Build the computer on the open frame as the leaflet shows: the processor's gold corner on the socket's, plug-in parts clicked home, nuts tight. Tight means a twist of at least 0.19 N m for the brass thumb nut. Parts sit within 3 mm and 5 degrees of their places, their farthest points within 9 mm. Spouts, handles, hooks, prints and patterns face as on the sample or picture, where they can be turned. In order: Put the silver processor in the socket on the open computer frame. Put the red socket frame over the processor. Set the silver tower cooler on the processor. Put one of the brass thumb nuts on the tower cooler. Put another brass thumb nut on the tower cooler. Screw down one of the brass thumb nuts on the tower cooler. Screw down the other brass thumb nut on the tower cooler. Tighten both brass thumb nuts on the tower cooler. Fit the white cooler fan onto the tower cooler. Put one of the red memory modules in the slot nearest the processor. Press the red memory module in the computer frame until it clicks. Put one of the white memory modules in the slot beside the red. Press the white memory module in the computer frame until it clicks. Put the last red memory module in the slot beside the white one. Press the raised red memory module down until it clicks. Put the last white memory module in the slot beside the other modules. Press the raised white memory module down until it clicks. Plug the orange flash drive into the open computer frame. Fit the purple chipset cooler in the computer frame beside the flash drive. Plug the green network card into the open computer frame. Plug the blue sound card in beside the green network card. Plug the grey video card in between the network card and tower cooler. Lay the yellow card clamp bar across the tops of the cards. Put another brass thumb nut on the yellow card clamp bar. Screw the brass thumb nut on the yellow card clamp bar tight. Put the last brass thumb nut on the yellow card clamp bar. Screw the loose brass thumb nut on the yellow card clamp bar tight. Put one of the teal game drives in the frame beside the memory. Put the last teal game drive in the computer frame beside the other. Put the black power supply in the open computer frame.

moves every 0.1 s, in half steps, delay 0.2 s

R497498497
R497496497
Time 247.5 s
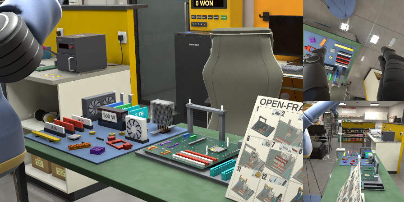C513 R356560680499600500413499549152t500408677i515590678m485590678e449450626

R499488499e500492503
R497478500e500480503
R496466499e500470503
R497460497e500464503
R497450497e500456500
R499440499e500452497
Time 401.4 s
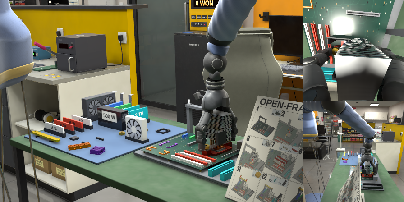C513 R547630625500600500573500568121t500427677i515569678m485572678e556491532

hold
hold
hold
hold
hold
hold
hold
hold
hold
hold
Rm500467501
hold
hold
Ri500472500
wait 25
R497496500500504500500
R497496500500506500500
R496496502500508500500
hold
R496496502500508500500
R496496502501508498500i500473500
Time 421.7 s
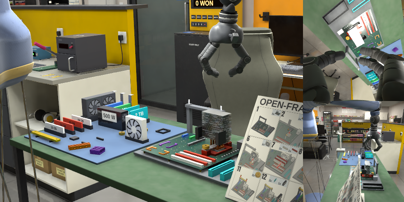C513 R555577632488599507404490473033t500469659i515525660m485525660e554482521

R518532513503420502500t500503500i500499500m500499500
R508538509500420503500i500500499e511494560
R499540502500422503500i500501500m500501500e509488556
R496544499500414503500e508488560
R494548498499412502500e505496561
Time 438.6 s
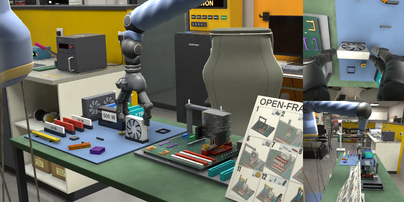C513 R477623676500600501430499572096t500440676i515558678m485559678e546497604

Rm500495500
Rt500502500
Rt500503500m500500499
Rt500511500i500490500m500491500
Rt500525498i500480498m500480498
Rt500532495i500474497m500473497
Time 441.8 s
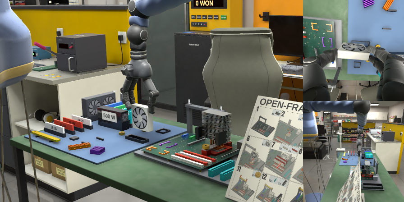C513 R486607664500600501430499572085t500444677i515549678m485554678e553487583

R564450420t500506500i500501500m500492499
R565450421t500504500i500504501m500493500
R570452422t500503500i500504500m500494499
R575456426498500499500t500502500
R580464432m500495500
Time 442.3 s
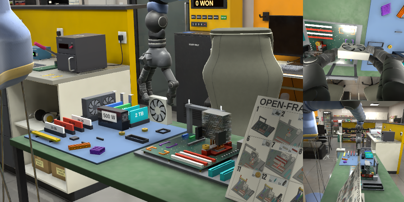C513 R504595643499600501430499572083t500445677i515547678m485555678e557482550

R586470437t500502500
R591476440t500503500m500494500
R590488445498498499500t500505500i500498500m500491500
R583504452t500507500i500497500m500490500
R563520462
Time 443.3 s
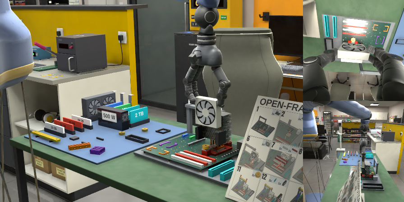C513 R540594619499600500430500571084t500445677i515547678m485554678e553481516

Rt500504499m500494499
R500498500t500506499i500499500m500491499
R504504505499500502500t500508500i500497500m500490499
R502506507t500506500i500498500m500493500
R500504503499500502500t500504500i500501500m500494500
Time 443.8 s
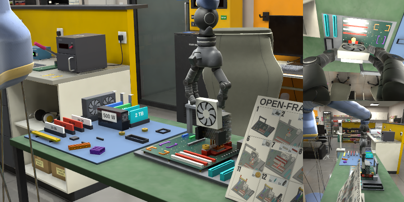C513 R540594619500600500430500571084t500444676i515548678m485554678e553481516

R498506499t500503500m500495500
R497514498i500503500
R497520498t500502500m500495500
R497520498
R496518499i500498500
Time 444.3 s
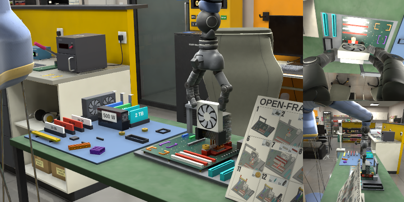C513 R540597620499600499430500571084t500444676i515548678m485555678e554482519

R496518499t500506500i500496500m500492500
R496516499t500507500i500495500m500491500
R496514499
R498512499t500505500i500499500m500493500
R498508499t500504500i500502500m500494500
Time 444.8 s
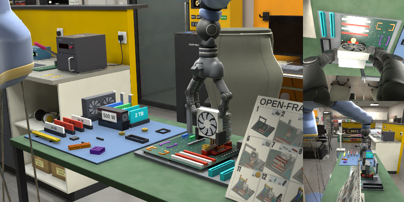C513 R540603620499600499430500571083t500444676i515547678m485554678e554483520

R498506499t500503500i500503500m500495500
R497504500t500502500e503496500
R497502500e502494501
Rt500502500m500496500
Rt500504500i500499500m500495500
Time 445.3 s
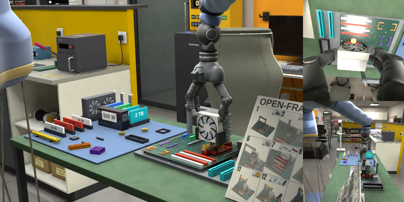C513 R540606620499600499430500571084t500444677i515547678m485554678e554483521

Rm500494500
Rt500505500i500498500
R497500498t500503500i500499500m500497500
Rt500499500i500501500m500501500
Rt500498500i500502500m500502500
Rt500497500i500504500m500503500
Rt500496500i500505500m500504500
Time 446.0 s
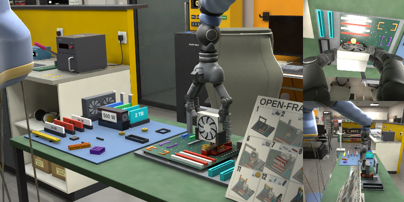C513 R540607620499600499429500571086t500443676i515547678m485555678e554483521

Rt500495500i500511500m500506500
Rt500497500i500510500m500503500
Rt500499500
hold
hold
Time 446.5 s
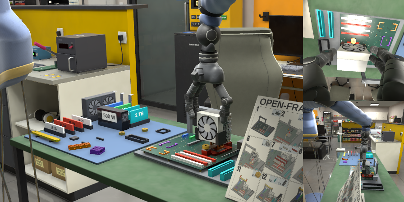C513 R540607620499600499430500571099t500438676i515559678m485560678e554483521

R494482501
R492454504
R473442517500498500500
R443448540
R420466558t500493500i500508500m500508500
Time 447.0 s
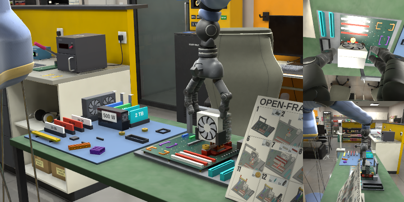C513 R538600621499600500429500571099t500438676i515560678m485560678e554482521

R409484567t500484500i500516500m500516500e515498588
R405498569500498500500t500480500i500520500m500520500e512498596
R406504567t500485500e508500600
R407508563500498500500
R405510564
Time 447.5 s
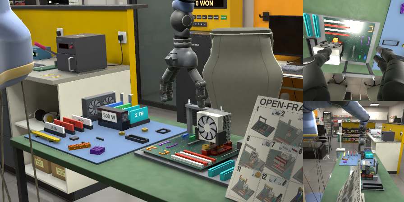C513 R519597636499600499428500570135t500420677i515578678m485578679e557481539

R407512566502498501500t500501500
R409514567502498501500t500501500e489506609
R407516566
R409514567501498498500e477488622
R411518566e472490619
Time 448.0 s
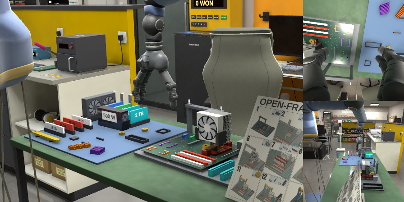C513 R495600654499600500427500569142t500417677i515581678m485581679e556483569

R410518568502498501500
R410522565502496501500
R414520566
R413528568e451522603
R412528569500498500500
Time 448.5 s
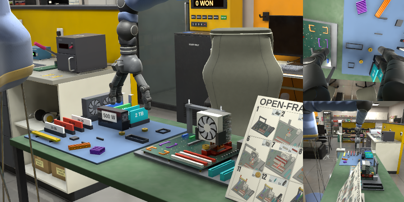C513 R472606672500600500426500567142t500417677i515581678m485581679e548484602

R411526566
R411526564503498500500
R411522564503498500500e436524587
R410522565503498500500e432520586
R409522567
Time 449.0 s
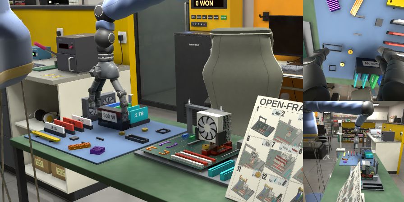C513 R447615692500600500425500566142t500417677i515581678m485581679e529491635

R408524564503498500500
R408522564
R410520565e422520569
R413520560500498500500
R419520557
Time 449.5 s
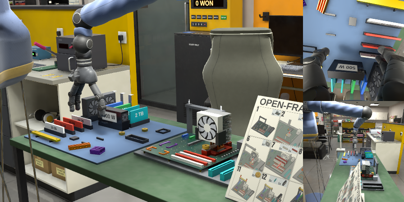C513 R424621710501600500424500565142t500417677i515581678m485581679e508497656

R430518548
R446512537
R465506524
R483502510
hold
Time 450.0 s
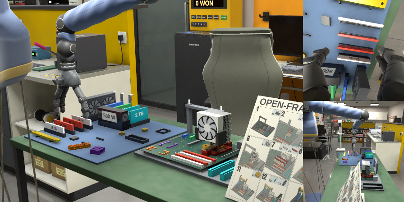C513 R408626722501600500424501565142t500417677i515581678m485581679e492502667

hold
hold
hold
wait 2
R498498499
hold
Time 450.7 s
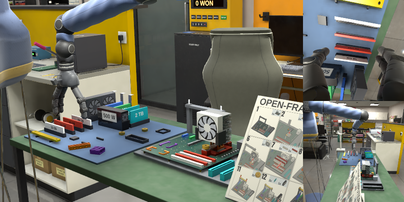C513 R408626722501600500424500565142t500417677i515581678m485581679e491502667

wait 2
R497516498
R495534496502500501500e496520499
R495536496
R497524498
R497516498
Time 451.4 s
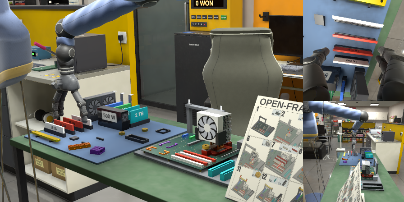C513 R408631722500600501424500565142t500417677i515581678m485581679e491504667

R498510499
hold
hold
R497498498t500504500i500496500m500497500
Rt500511500i500489500m500489500
Rt500508502i500494501m500495501
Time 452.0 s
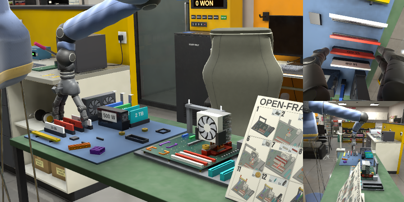C513 R408635722500600501424499565140t500418677i515580678m485581679e491507667

Rt500499500i500499500m500500499
Rt500500501i500498500m500498500
Rt500515502i500486501m500486501
Rt500531502i500474501m500475502
Rt500537501i500473501m500470502
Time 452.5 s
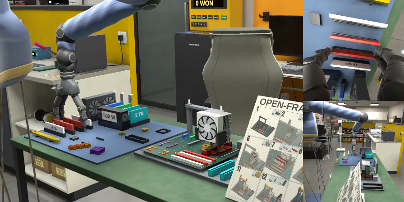C513 R408635722500600501424499565126t500424678i515570679m485575678e490507667

Rm500469502
R496492502t500534498i500488498m500466500
R493486502t500526499i500499499m500471501
R493478502t500518500i500507500m500475502
R493468502t500511501i500514501m500480502
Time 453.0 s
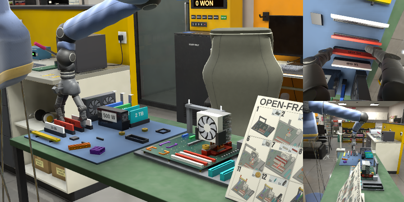C513 R409634721501600500424500565108t500429677i515542679m485577677e490506667

R495460504t500506501i500515500m500485502
R497460500t500504500i500512499m500486501
R500472497t500503500i500509499m500487501
Rt500503500i500506499m500489501
Rt500504501i500504500m500491502
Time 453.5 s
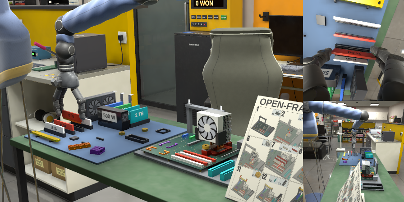C513 R408626722500600501424499564120t500425676i515560679m485576677e492502667

R496498499t500504501i500503500
Rm500493501
Rt500504501i500502500m500493501
R509496487
R530492470e533492479
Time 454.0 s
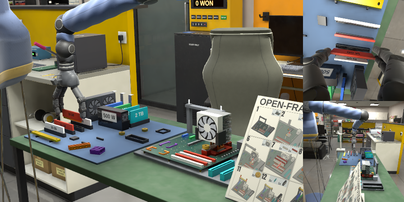C513 R408626722500600501424499565123t500424676i515565679m485575677e492502667

R554490450m500494501e558488461
R571488433t500504501e575490446
R580488425e582490436
R581486423e581490430
R581486423t500505501m500493501e579488426
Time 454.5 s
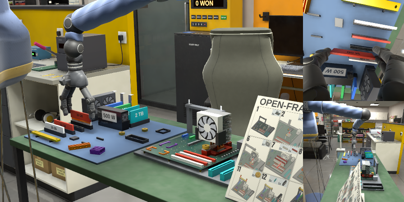C513 R420624710500600501424499565124t500424676i515565679m485575677e503500659

R582488422t500506501i500499500m500492501e578486421
R581488423
R583488422498502499500
R582486422
R581486423t500505501m500493501e566486404
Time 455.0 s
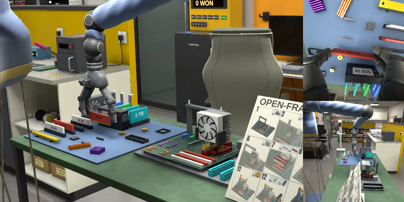C513 R443621690500600502424499565123t500424676i515565679m485574677e525496639

R583488424i500501500e565480399
R584488423498502499500m500494501e561480393
R582490422t500504501
R582490422
R582490422t500505501
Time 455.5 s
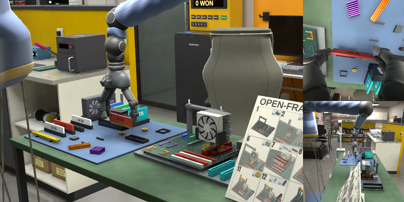C513 R467619668500600501425499566124t500424676i515565679m485574677e545491607

R582490422m500493501e540482378
R581490423498502499500t500506501i500499500
R583490424m500492501
R583490424
R581490423
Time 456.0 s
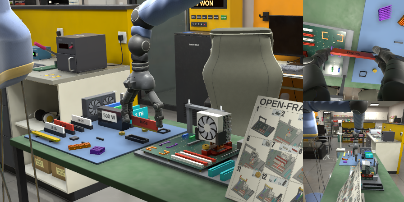C513 R490617648500600501425500566123t500424676i515565679m485574677e555488575

R582492422t500505501m500493501
R582494422i500501500e502488372
R581498423m500494501e497486379
R582500426t500504501e491490384
R579508426498502499500
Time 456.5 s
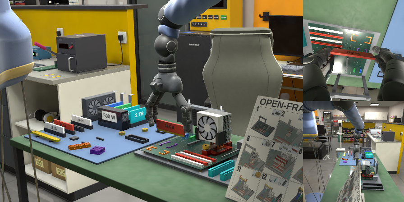C513 R510616629500600501425500566123t500424676i515565679m485574677e557486547

R571514433t500505501
R558524445m500493502
R537532463t500506501i500499500
R519528481m500492501
R505514494t500509501i500497500m500490501
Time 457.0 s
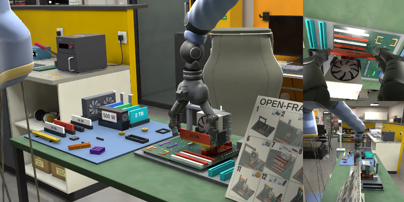C513 R529620612500600500426500567124t500424676i515566679m485575677e554484522

Rt500511501i500496500m500488501
Rt500509501i500497500m500489501
Rt500506501i500499500m500490501
Rt500504501i500502500m500491502
Rt500504501i500503500
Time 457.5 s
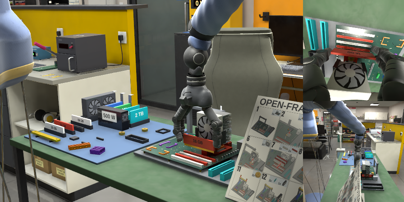C513 R530623611501600500426501567121t500425676i515562679m485575677e554485520

R496504499495498494500t500503501m500492502
R493510500491498486500
R493510502i500502500m500493501
R494508501496500495500
R498506496
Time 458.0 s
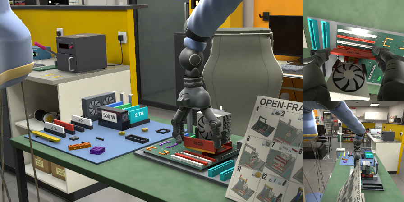C513 R530625611506600496425507566123t500424676i515565679m485575678e555485525

R500504497t500506501i500499500m500493501
R500504500t500508501i500497500m500491501
R496504502t500509501m500490501
R495502504
R493500502t500506501m500491501
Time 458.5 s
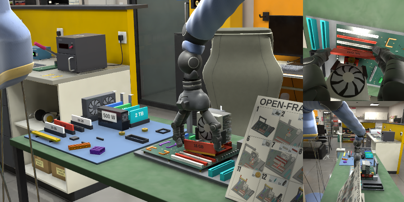C513 R530628611507600495426509566122t500425676i515564679m485575677e556486529

R494502501498500499500t500505501i500501500
R496502499497500498500t500504501m500492502
Ri500502500
Rm500493501
R497498498t500504501
